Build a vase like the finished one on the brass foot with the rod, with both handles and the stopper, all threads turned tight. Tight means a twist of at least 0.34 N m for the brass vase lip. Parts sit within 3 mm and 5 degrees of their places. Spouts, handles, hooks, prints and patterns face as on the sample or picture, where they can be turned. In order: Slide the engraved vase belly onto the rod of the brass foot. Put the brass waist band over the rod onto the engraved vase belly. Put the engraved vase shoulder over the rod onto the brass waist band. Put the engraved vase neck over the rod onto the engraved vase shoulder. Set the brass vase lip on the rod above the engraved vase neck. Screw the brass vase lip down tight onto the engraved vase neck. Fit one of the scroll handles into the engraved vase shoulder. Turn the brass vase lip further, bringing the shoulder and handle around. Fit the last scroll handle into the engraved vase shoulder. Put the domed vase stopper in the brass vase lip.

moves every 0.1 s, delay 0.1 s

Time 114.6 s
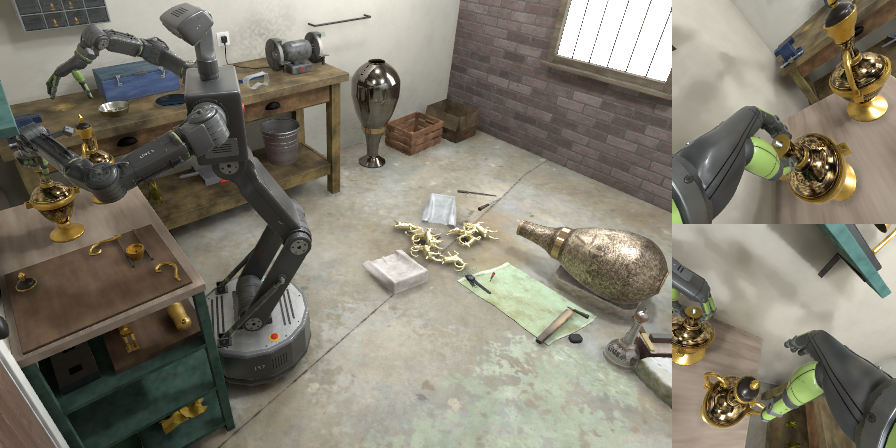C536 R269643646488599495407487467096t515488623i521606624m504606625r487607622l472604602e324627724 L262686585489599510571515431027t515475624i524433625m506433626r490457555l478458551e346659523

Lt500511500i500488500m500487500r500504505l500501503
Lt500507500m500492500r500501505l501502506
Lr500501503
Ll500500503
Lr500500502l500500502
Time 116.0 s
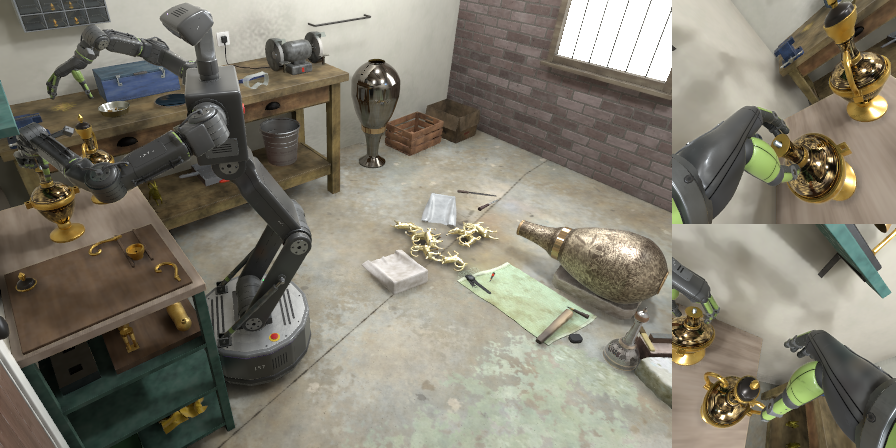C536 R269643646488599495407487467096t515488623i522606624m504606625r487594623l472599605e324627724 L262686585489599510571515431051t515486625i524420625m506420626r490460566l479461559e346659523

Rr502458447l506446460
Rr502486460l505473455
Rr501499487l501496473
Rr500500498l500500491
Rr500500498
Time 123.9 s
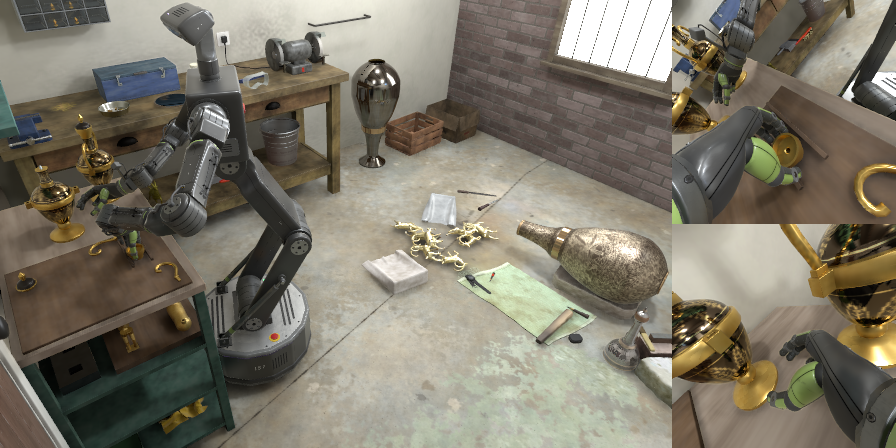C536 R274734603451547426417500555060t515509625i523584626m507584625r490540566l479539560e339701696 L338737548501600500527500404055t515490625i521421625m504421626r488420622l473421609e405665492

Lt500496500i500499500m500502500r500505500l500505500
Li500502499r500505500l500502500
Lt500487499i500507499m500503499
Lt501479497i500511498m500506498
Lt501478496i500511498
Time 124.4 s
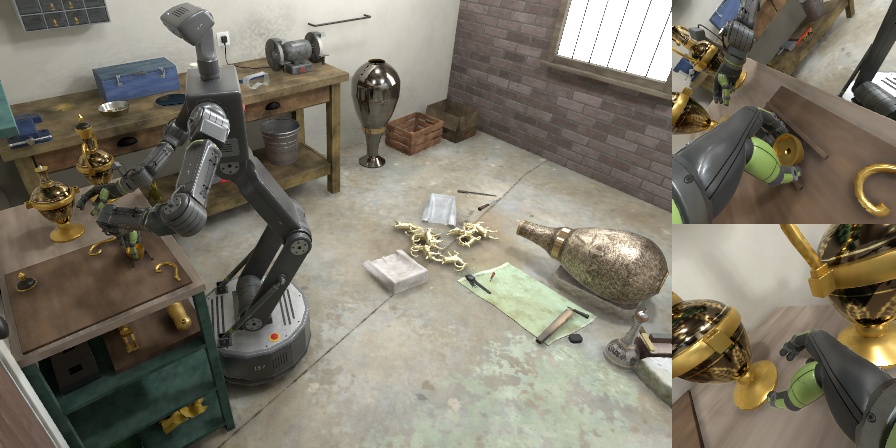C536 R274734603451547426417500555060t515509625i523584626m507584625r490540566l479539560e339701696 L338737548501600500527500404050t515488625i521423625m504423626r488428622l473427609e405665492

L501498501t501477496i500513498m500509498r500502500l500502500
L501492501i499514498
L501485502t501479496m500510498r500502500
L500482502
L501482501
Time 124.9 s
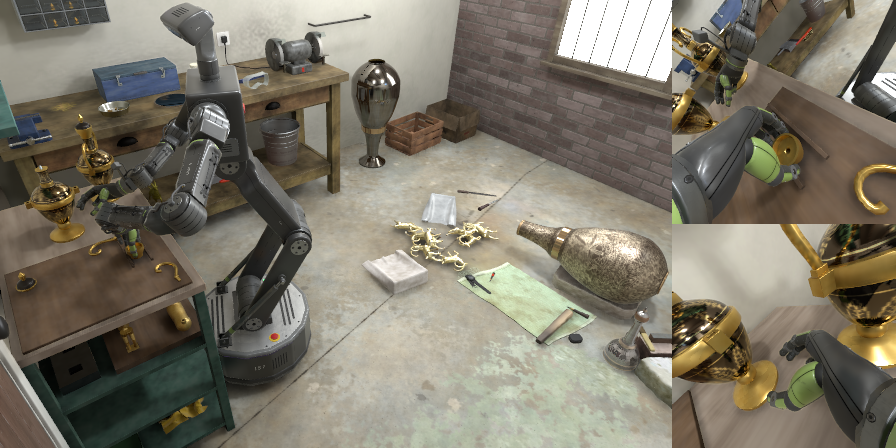C536 R274734603451547426417500555060t515509625i523584626m507584625r490540566l479539560e339701696 L338734548501600500527500404048t515486624i521423625m504423626r488430622l473429609e406664491

L501488501
hold
hold
hold
R495499492499500500500e502505489 L496489503500496501500t502466492i500520496m501512497
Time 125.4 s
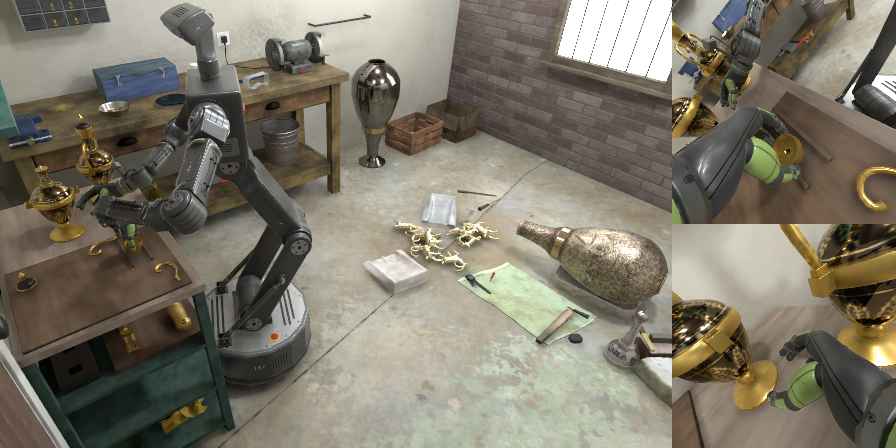C536 R274734603451547426417500555060t515509625i523584626m507584625r490540566l479539560e339701696 L338730548501600500527500404048t515487624i521424625m504424626r488431622l473429609e406663491

R490500483e504510479 L490480506500491501500t504455485i500526493m501515496
R488501480e505511474 L483476510500486500500t504454484m501516495
R487501481e504509474 L478476513500482500500t505453483i499528492m500518495r500502500l500502500
R488501482499501501500 L474475515500481500500
R490501484 L474475515500480500500r500507498
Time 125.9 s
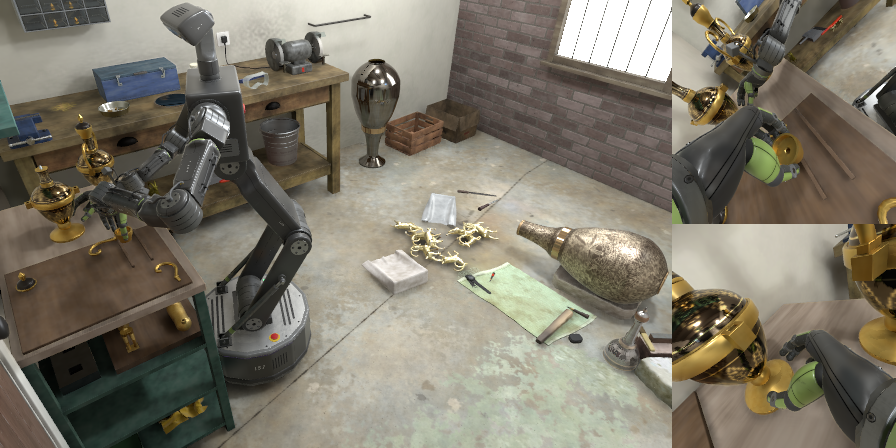C536 R268735594451546426417501555060t515509625i523584626m507584625r490540566l479539560e340705687 L330720552500600500548500412046t515485624i522424626m504423626r488431622l473430609e404662491

R490500486500500500500 L474474515500480500500
R490500487 L475474514500480500500
R491500486 L476474514500481500500
R492501486t500505500i500496500m500495500 L476473514500481501500
R495500492 L476473513500480501500
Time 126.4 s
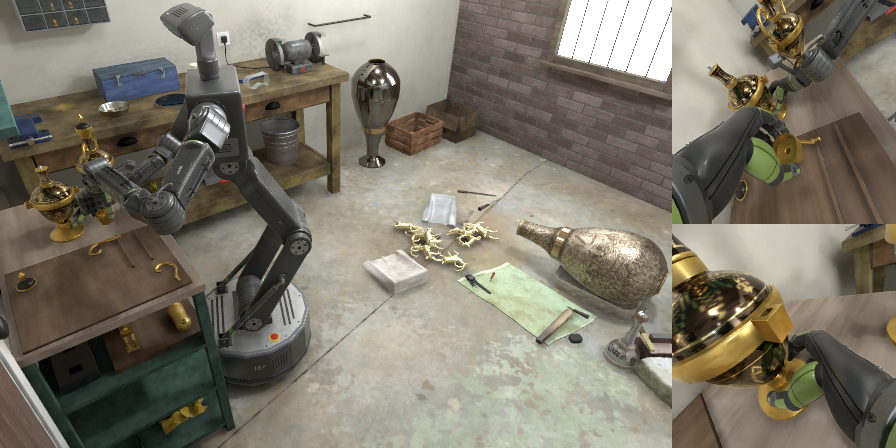C536 R263736585451546426417501556060t515509625i523584626m507584625r490540566l479539560e338705676 L315707559500600500576500435046t517485624i522424626m503424626r487433621l472430609e392665494

Rt500505500i500495500m500495500 L476472513500480500500
Rt500504500i500495500m500495500 L477472513500481500500
R501498502t500504500i500495500m500495500 L477471512500481500500
Rt500504500i500495500m500495500 L478471511500480500500
Rt500504500i500495500m500495500 L478471511500480500500e464490517
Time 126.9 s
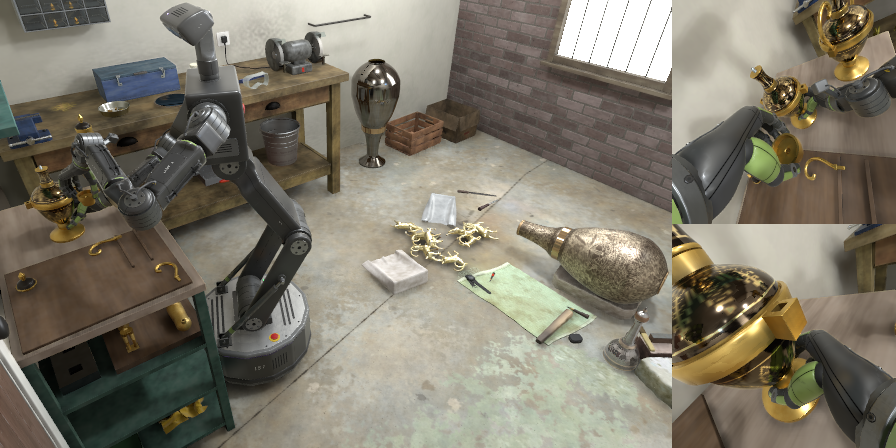C536 R262736584451546426417501556045t515516625i523576626m507575625r490540566l479539560e338705674 L302692565500600500594500466046t517485624i522424626m503424626r487433621l472430609e375666500

Rt500499500i500494500m500495500 L477471512500481500500t502454483r501505499
Ri500494500m500495500 L477472513500481500500
Ri500494500m499500500 L476473513500481501500
Ri500494500m500501500 L475474513499481501500
R501501500t501510499i500496499m500495499 L474475514499481500500
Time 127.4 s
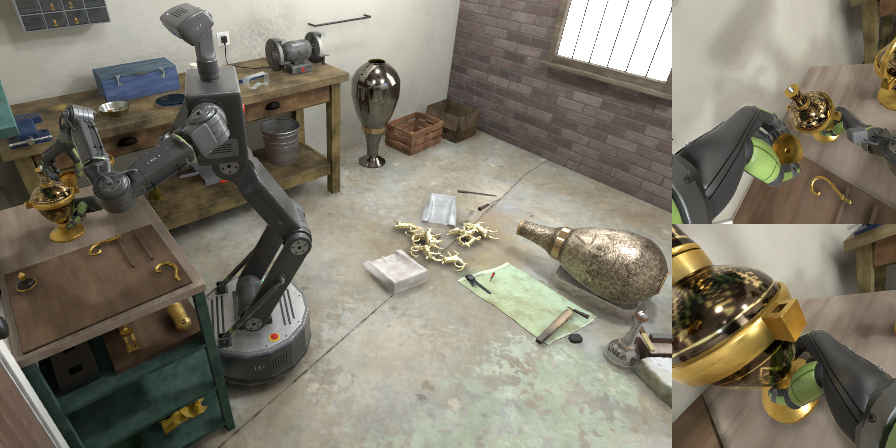C536 R261736584451546426417501556040t515515625i524569626m506571626r490540566l479539560e338705674 L289678571500600500600500502046t516485624i522424626m503424626r487433622l472430609e356660511

R501503500t502525495i499489497m500488496r500500497l500500498 L473478515500481500500
R502504500m499488496l501500497 L472481516500481501500t501454483r501504499
R501505501t501526494i498487496m499489496r500500497 L470484516500480501500
R501505501t502530492i497484495m499486495r500500497l501501497 L469488517500481500500e477480537
Rt502534489i497482494m499484494r500500497 L469492517500482500500e480473536
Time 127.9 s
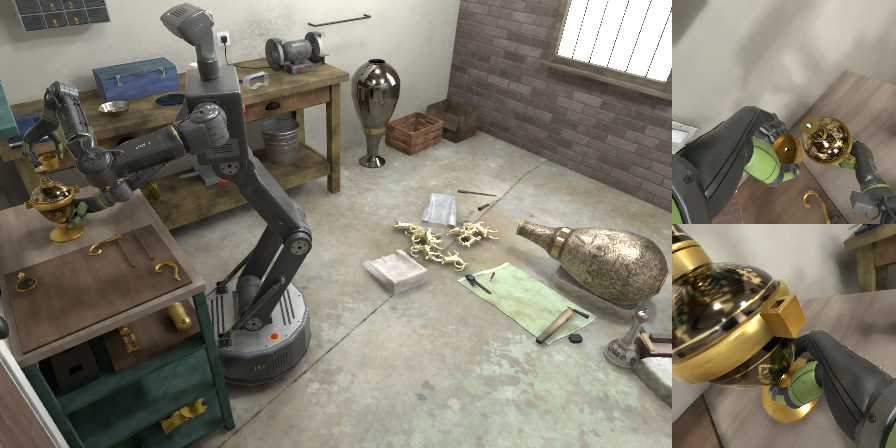C536 R261737584451545426417500556035t516518624i524568625m507569625r490540563l479539557e338705673 L273668579500600499593500538046t515485624i522425626m503424626r488432622l472430609e340651529

Rt503539486i497481493m499483493r500500497l500500498 L471499516500483501500e484472533
Rt503542484i497478492m499481492r500500497l500500498 L475504513500485501500e487480532
Rt504544482m499480491l500500498 L486504507500491501500e494491518
Ri497477492r500501497l500501498 Le498497506
Rl500501498
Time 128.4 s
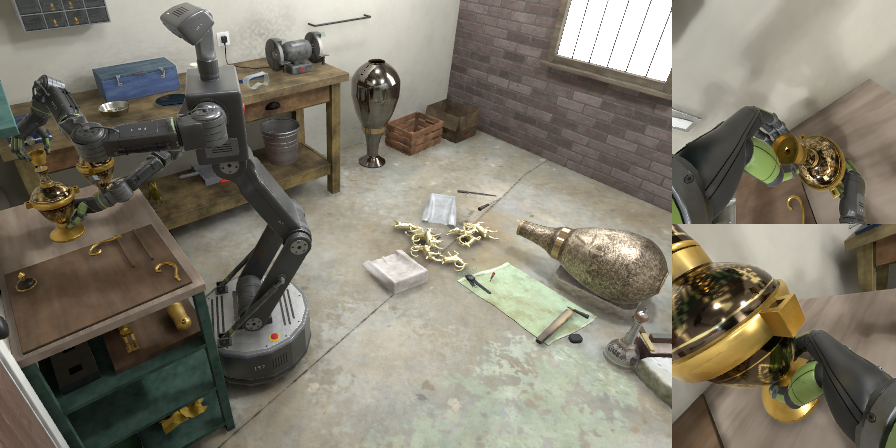C536 R261737584451545426417500555034t516519624i525568625m507569625r490540559l479540553e338705673 L261669586500600499581501559046t515485624i522425626m503424626r488432622l472430609e333640545

hold
Rm498479491r499501499l500501499 Lt503454483m502519494
hold
hold
Rr500502499 L501500499
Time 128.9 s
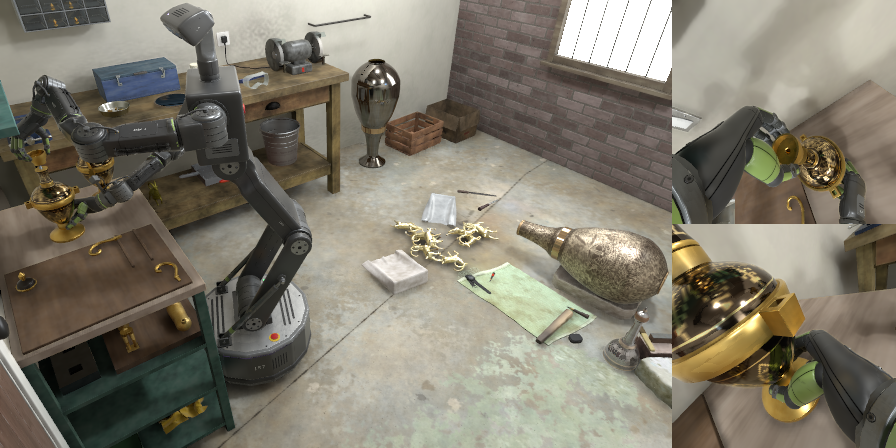C536 R261737584451545426417500556034t516519624i525568625m507569625r490541557l478542551e338705673 L261669585499600499581501559046t515485624i523425626m505424626r488432622l472430609e333640545

hold
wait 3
L500499499
hold
L500500498500500501500
L500501499
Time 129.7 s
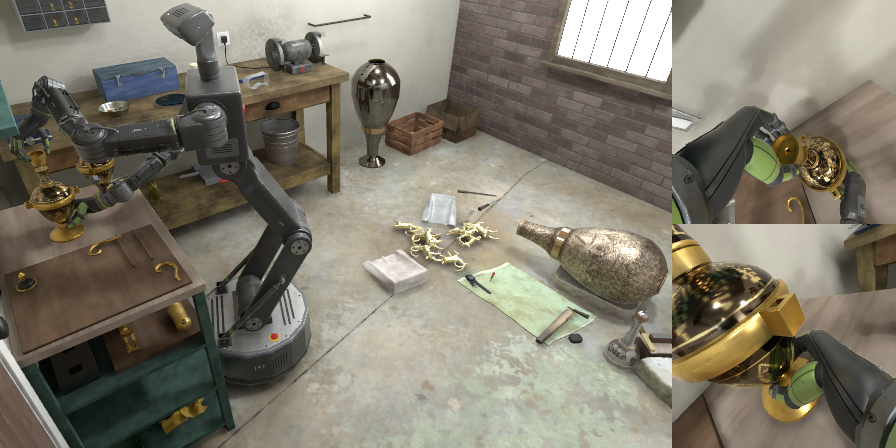C536 R261737584451545426417500556034t516520624i525568625m507569625r490543556l478542551e338705673 L261669585499600499581501559046t515485624i523425626m505424626r488432622l472430609e333641545

L500503500t504453483i497528491m500518494r501505498
L501504500
L501504500
L501503500
L501503500
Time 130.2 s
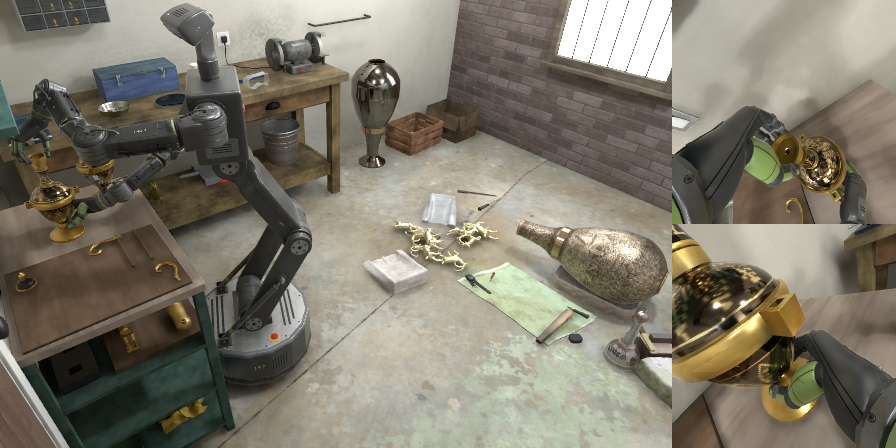C536 R261737584451545426417500556034t516520624i525568625m507569625r490543556l478542551e338705673 L261671585498600499581502559046t515486624i520424625m505424626r488433621l472430609e333642544

L501502500
hold
L501501500
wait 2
L502501500500506499500t503457486i500525493m500517495r500503499
L502501501500515498500t502461488i500523494m500516495
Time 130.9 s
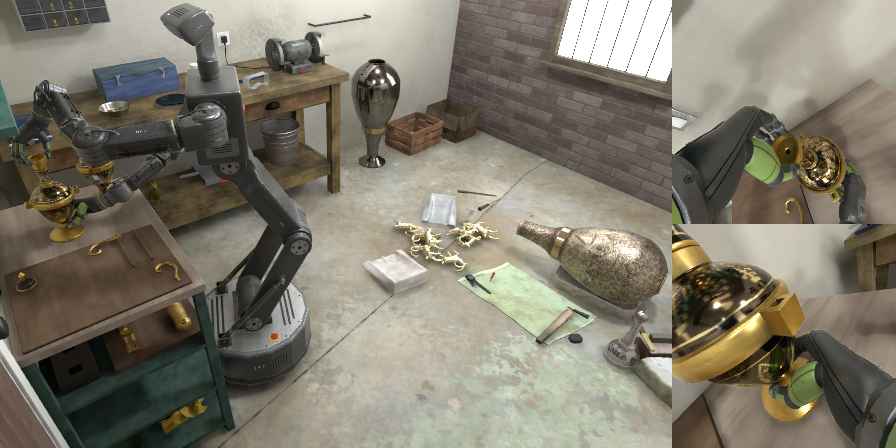C536 R261737584451545426417500555034t516520624i526568625m507569625r490543556l478542551e338705673 L261672585499600499581502558046t516486624i520424625m504424626r488433621l472430609e333643544

L503501501500531498500t501463490m501515496
L503501501500545499500t500465491i499522495r501502500
L504501501500553500500t500466491i499521495m501514496
L504501501500554500500t500467492
L504501500500553500500t500468492e508506485
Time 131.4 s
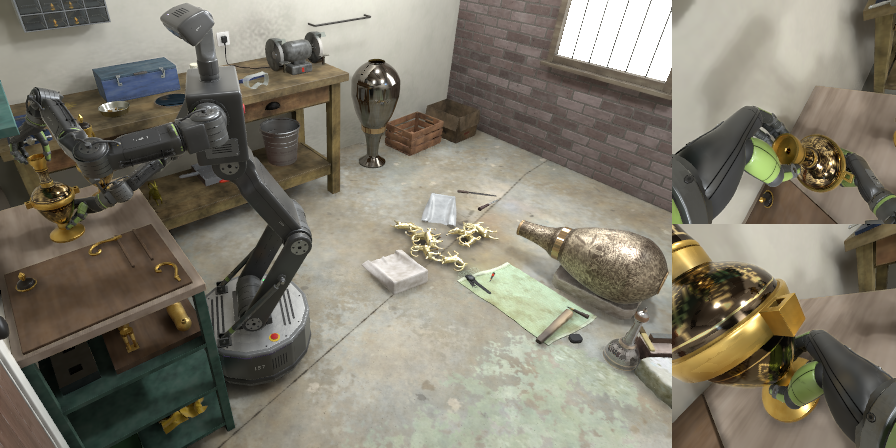C536 R261737584451545426417500555034t516520624i525568625m507569625r490543556l478542551e338705673 L261672585501600499600499492047t516486624i520424625m504424626r488432622l472430609e337646533

L504501500500551499500t500469493i499520496e504504495
L504501499500550499500m501514496r500503499e497501506
L503501499501550499500
L503501499501546500500t500469493
L503501498500540500500
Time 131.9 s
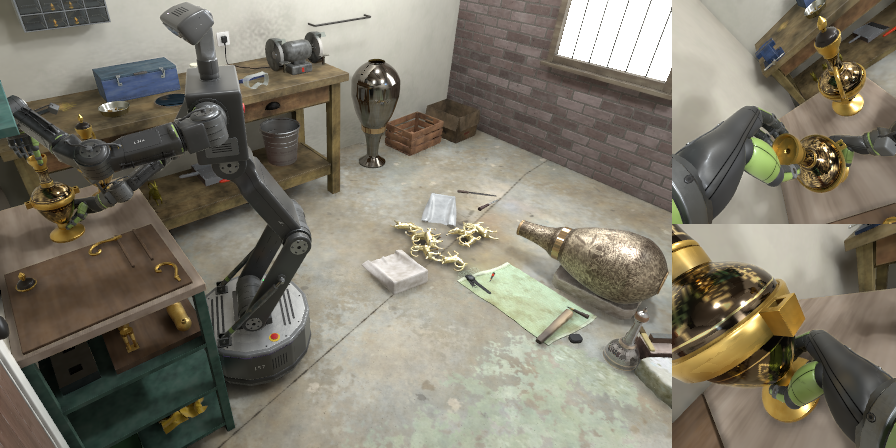C536 R261737584451545426417500555034t516520624i526568625m507569625r490543556l478542551e338705673 L262673585501600499554499416047t516486625i520424625m504424626r488433621l472430609e338647532

L502501498499536500500
L502501498500528500500
L502501499500514500500
hold
hold
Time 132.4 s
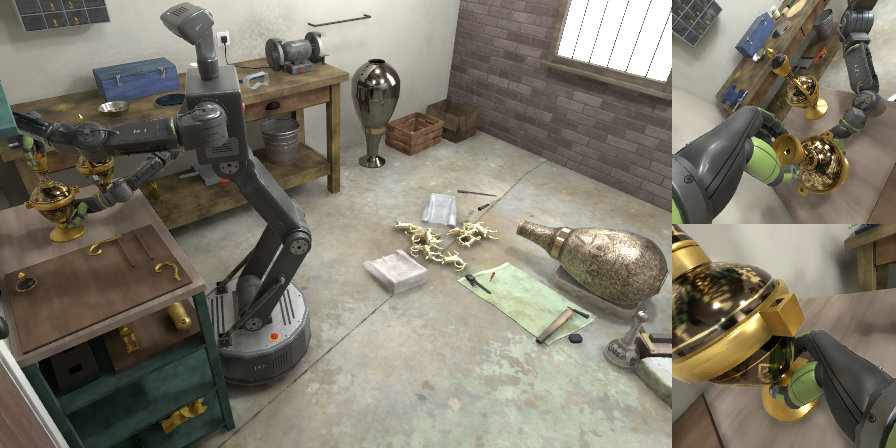C536 R261737584451545426417501555034t516520624i526568625m507569625r490543556l478542551e338705673 L262672585501600499510499401047t515487625i520425625m505424625r488433621l472430609e332641546

Lt500476496i500514498m500510498r500501500
L502501499499499500500t500492499i500505499m500503499
L502501499500495500500t500501500i500499500m500499500r500499500l500499500
L501502499500489500500t500503500i499497500m500497500r500497500l500496500
L501501499499476500500t501504500i499495500m500495500r500495500l500494500
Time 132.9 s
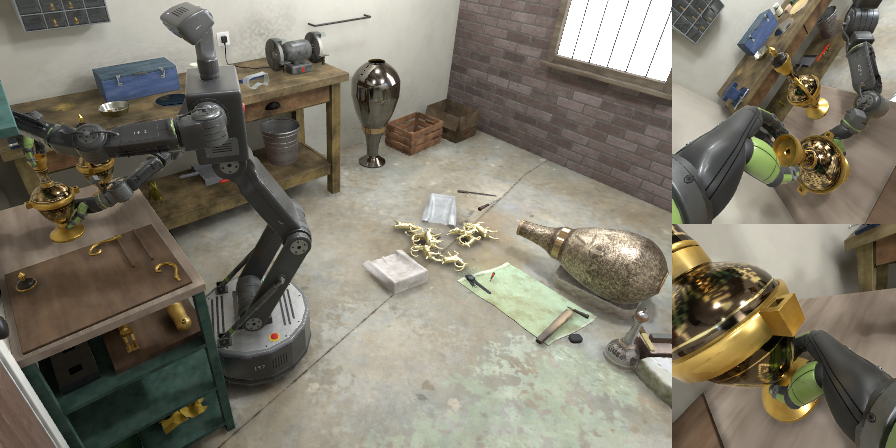C536 R261737584451545426417501555034t516520624i526568625m507569625r490543556l478542551e338705673 L262673585501600499515499401051t514489624i520423626m504423626r487432622l472430609e333641545

L501500499499464500500t501511500i500486500m500486500r500479500l500480499
L501499500500456500500t501508500r500481500e516511466
L500499501501452500500t500503500i501493500m500494500
L500499502501451500500
L500499503500451500500i501501500l500499500
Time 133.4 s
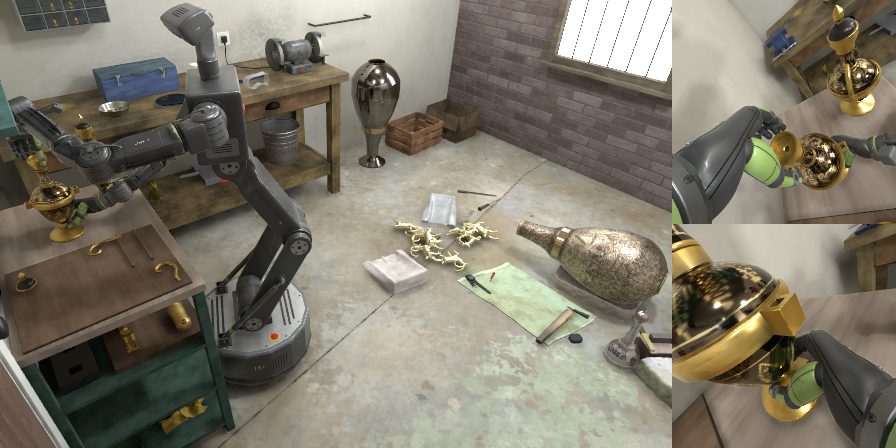C536 R261737584451545426417500556034t516520624i526568625m507569625r490543556l478542551e338705673 L262673585501600498577498437072t515497625i520410626m504410626r487411622l472410608e339647530

L499499503500450500500t500499500
L499499502500449500500
L499499501500449500500i500501500l500501501
L499498500500448500500e486489531
L499499500500447500500t500496500i500504500m500505500r500505500l500507501
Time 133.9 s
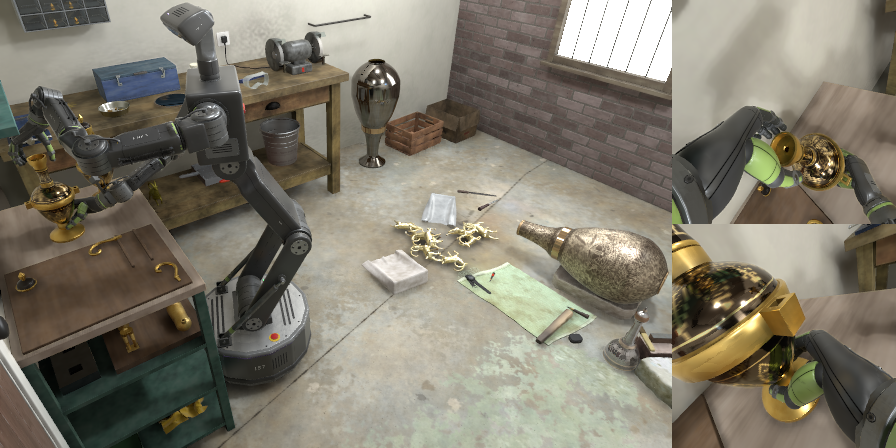C536 R261737584451545426417500555034t516520624i526568625m507569625r490543556l478542551e338705673 L261673585501600499597499524070t515496625i521411626m504411626r487411622l472409609e337644534

L499499499500447500500l500505500
Re500499499 L500499500499456500500t500496500i500504500m500505500r500505500l500502500e489487542
L501499500499474499500t500496500i500504500m500505500r500505500l500497498
L501499499500489499500t500496500i500504500m500505500r500505500l499496498e498492512
Lt500496500i500504500m500505500r500505500l499496498
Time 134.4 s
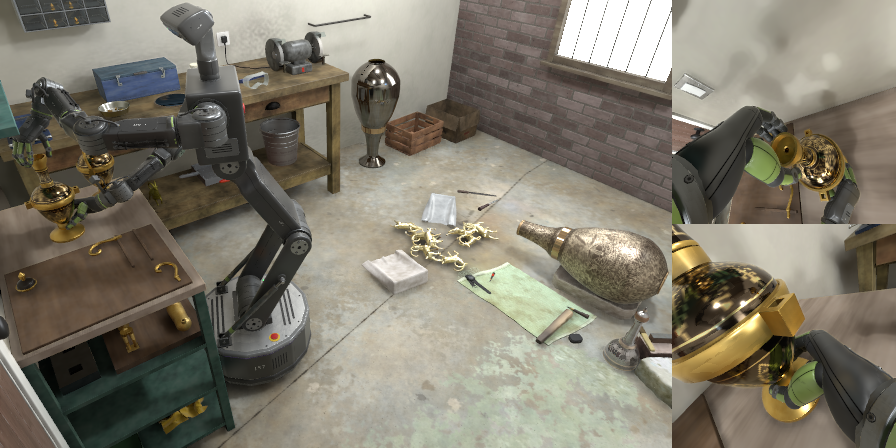C536 R261737584451545425417501555034t516520624i526568625m507569625r490543556l478542551e338705673 L261673585500600499557501582058t515490625i521417626m504418626r487418622l474418611e331639553

L501499500500500500500t500496500i500505500m500506500r500505500l499497498
L501499500500502500500t500496500i500505500m500506500r500505500l499492498
L501499501500513500500t500496500i500505500m500501500r500505500
L502499501500533500500i500502500m500502499r500504500
L503500501501548500500t500485498i500507499m500505498r500503500l500498499e512505456
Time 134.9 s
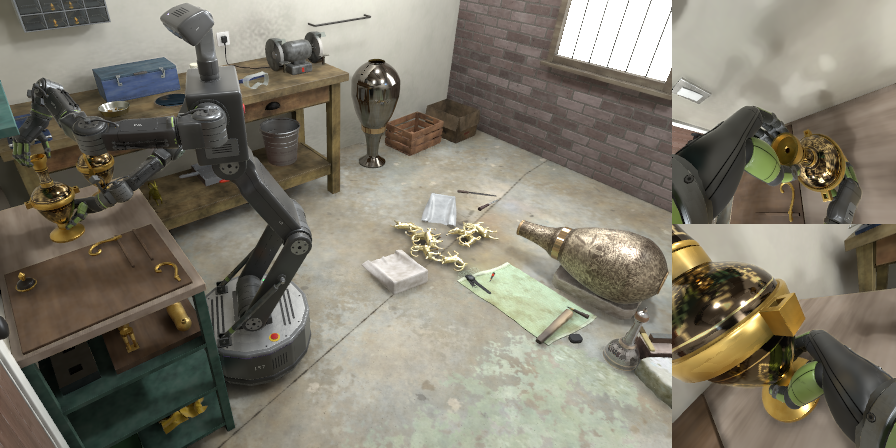C536 R261737584451545426417500555034t516520624i526568625m507569625r490543556l478542551e338705673 L261673585501600499567501574050t515487625i521422626m504421626r488425622l472411609e331638551

L503500501501554500500t502475495i500513497m500509497
L503499501500555500500t502472494i500516497m500510498l500501500
L503499501500555500500t501472493i499517496m501512497r500501500l500503501
L502499500501553500500i499518497r500502500
L502499500501551500500m501513497
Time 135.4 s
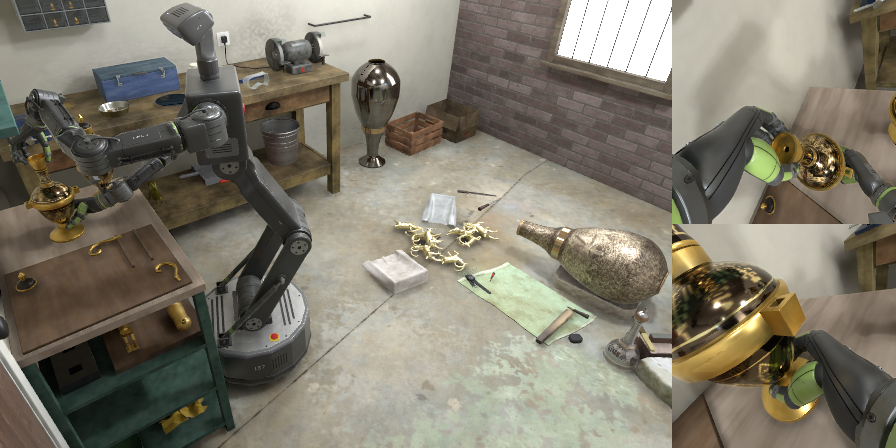C536 R261737584451545426417500555034t516520624i526568625m507569625r490543556l478542551e338705673 L262673585501600498599499484047t515483624i521422625m504421626r488428622l472412609e338642530

L502499500501550500500
L502499500500549500500
L502499500500548500500
Ri495476491m498480491 L502499500500544500500
L502499500500539500500
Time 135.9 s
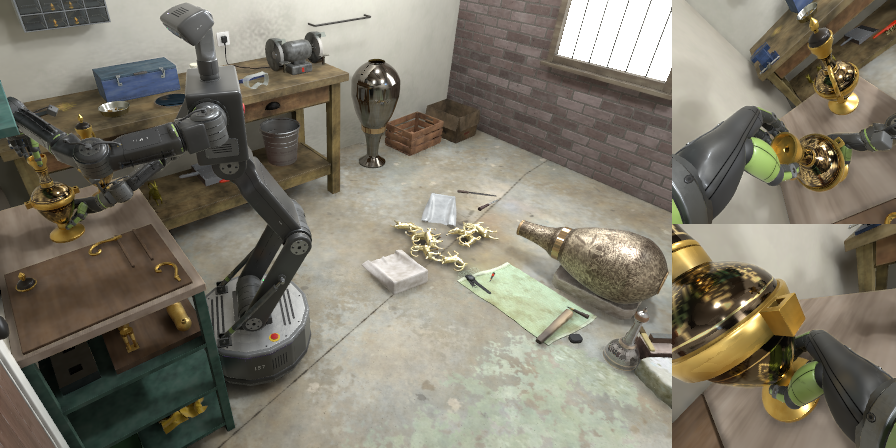C536 R261737584451545426417500556034t516520624i525568625m507569625r490543556l478542551e338705673 L262673585501600499549498413047t515484624i521422625m504422626r488429622l473413610e338646532

L502499500500535500500
L502499500500523500500
hold
hold
hold
